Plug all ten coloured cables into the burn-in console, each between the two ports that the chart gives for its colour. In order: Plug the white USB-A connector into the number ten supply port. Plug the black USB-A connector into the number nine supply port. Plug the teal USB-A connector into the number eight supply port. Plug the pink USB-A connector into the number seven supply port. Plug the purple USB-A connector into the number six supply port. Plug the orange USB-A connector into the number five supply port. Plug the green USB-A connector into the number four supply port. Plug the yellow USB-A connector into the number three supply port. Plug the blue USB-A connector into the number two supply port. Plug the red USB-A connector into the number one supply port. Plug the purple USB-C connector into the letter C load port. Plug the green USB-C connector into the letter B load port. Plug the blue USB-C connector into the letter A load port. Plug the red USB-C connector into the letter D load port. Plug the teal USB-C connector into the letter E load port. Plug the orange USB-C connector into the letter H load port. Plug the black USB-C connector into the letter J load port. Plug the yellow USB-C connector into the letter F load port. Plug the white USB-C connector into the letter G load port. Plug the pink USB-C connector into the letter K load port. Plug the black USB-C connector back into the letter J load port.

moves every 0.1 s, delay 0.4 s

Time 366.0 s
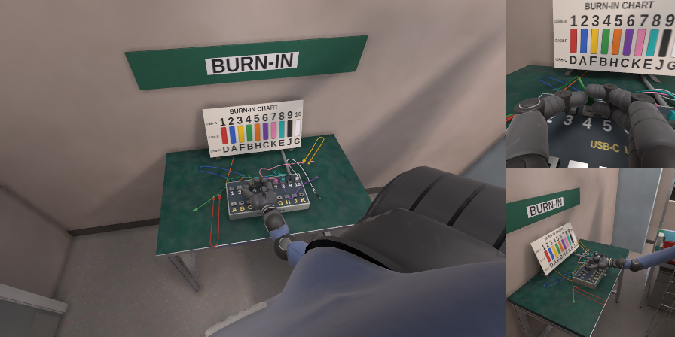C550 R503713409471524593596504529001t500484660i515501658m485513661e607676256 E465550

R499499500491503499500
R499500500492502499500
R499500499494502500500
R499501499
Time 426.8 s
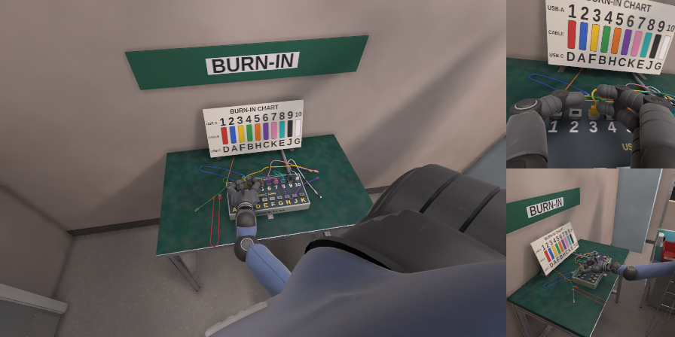C550 R492710408494531595599492509018t500480658i515518660m485522663e569687244 E465550

R500494495
R500488490499499500500i500502500m500501500e507499497
R501477482496496498500t500499500e515496494
R502466477492493496500e520495493
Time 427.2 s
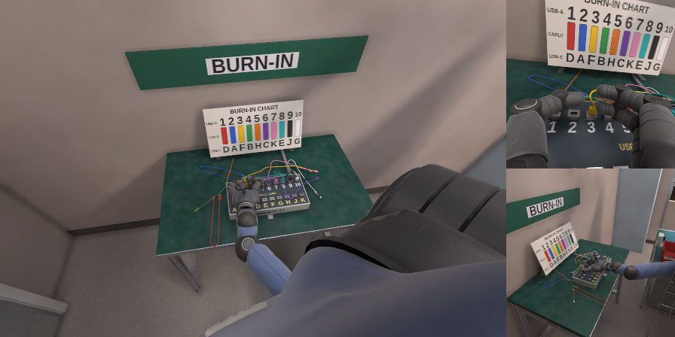C550 R492710408494531595599492509017t500479658i515518660m485519660e569687244 E465550

R498457480487489494500e514497502
R492452487483486492500e498503514
R485457503481485491500e485509538
R477467518481485491500e479511564
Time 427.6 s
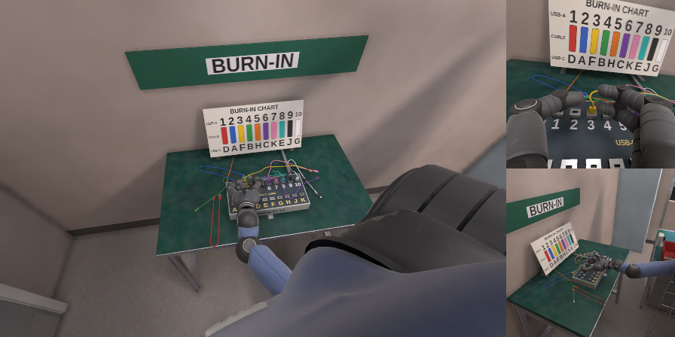C550 R492703403491535593599491513020t500478659i515520660m485520660e574685241 E465550

R474473527482485490500e481509582
R475479528483486490500e466506573
R477485528483486490500e440505552
R476489527483486490500e419503540
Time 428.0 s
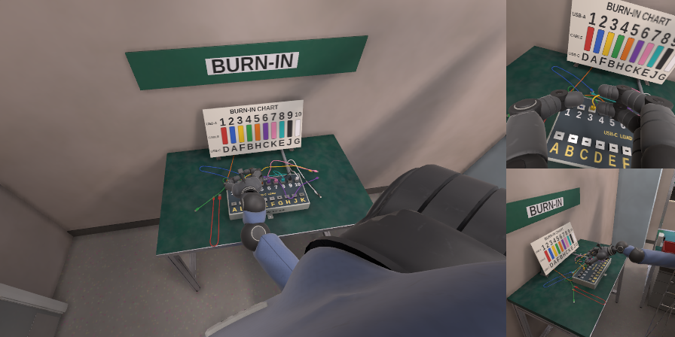C550 R487686401479558579593486535020t500478659i515521660m485520660e569688256 E465550

R474491526484486490500e417498544
R470496529484485490500e426491553
R471502532484485488500e443484562
R472509533484485488500e453479562
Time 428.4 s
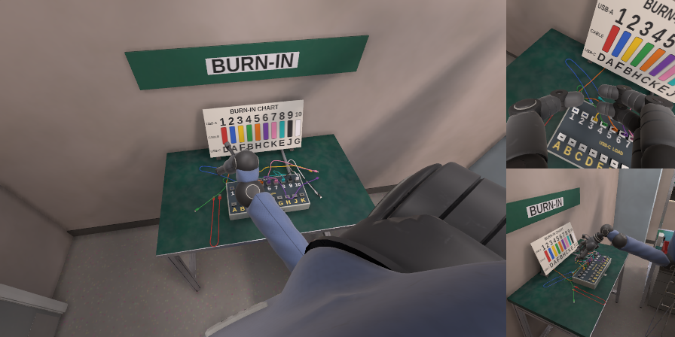C550 R477680411476578557581484556020t500478659i515521660m485520660e552690281 E465550

R473525532483483487500
R475542528484482486500
R481554519487483488500
R488559512490486490500
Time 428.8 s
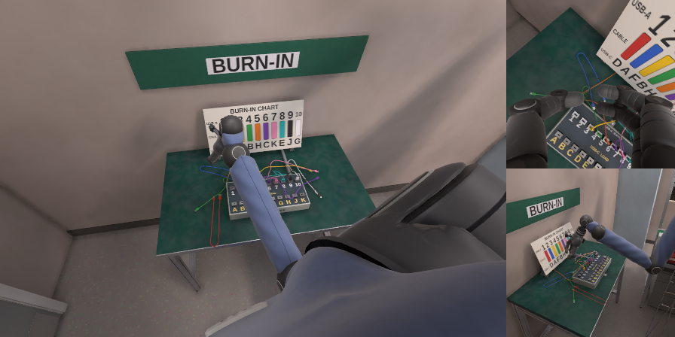C550 R466680424480593532564488576020t500478659i515521660m485520660e527684305 E465550

R492560506493490493500
R496556503497494496500
R498547501499497498500
R500537500
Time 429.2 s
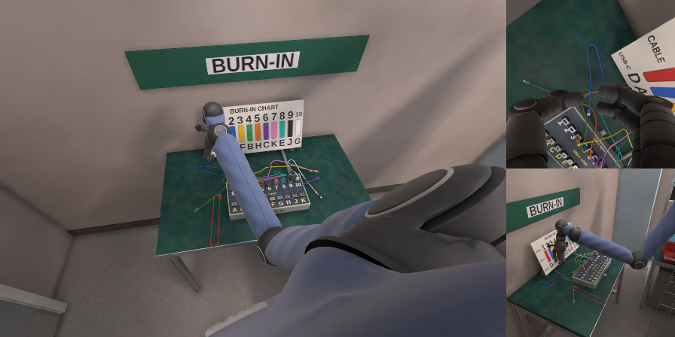C550 R457701434493600506541498591020t500478659i515521660m485520660e517676320 E465550

R500524499
R500514498
R500505499
hold
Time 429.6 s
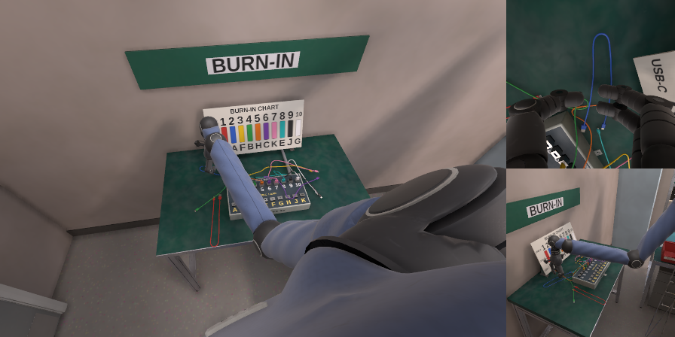C550 R455723436500600499533502594020t500478659i515521660m485520660e516675321 E465550

hold
hold
R500500499
R500502499
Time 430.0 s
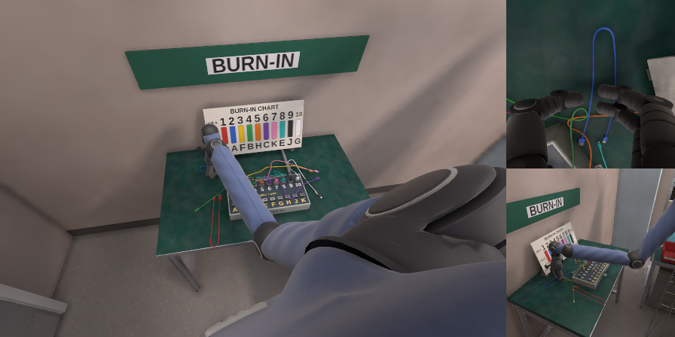C550 R455729436499600500533501594020t500478659i515521660m485520660e516676320 E465550

R500504499
R500504499
R500504500
R501504500
R501504500
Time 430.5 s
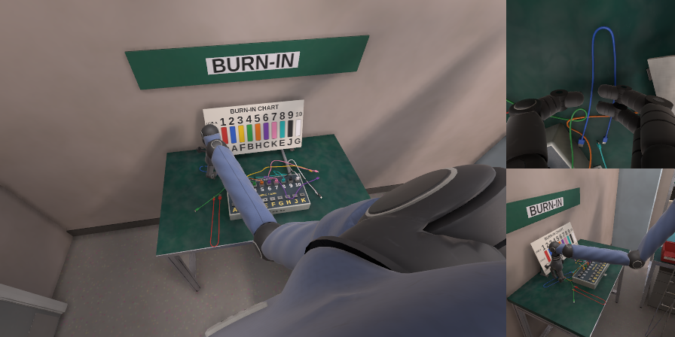C550 R456730436499600500533501594020t500478659i515521660m485520660e516676320 E465550

R500504499501499500500
R500503499
R500503499
R500502499
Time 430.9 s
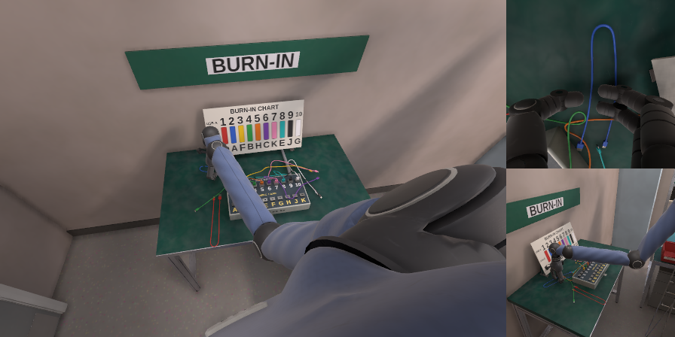C550 R456733436499600500533501594020t500478659i515521660m485520660e516676320 E465550

R500502499
R500502499
R500502498
R500501498
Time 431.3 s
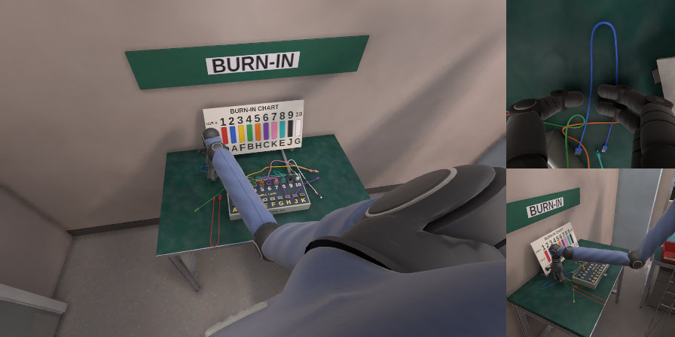C550 R456735437499600500533500595020t500478659i515521660m485520660e516676320 E465550

R500498499
R500498499
hold
hold
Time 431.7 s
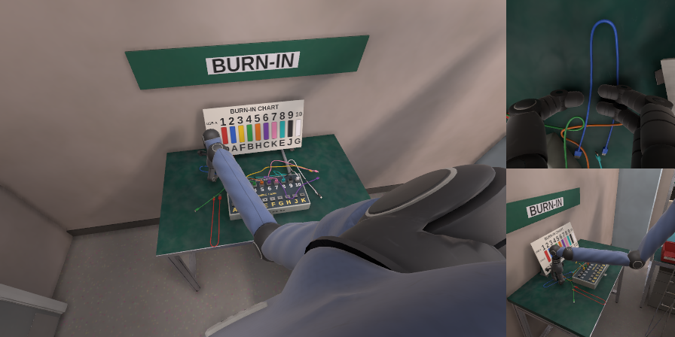C550 R456736437499600501533500595020t500478658i515521660m485520660e516676320 E465550

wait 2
Rt500503500i500498500m500498500
Rt500505500i500495500m500495500
R500498498t500505500
Rt500504500i500495500m500495500
R500498499t500503500i500495500m500495500
Rt500503500i500495500m500495500
Rt500503500i500495500m500495500
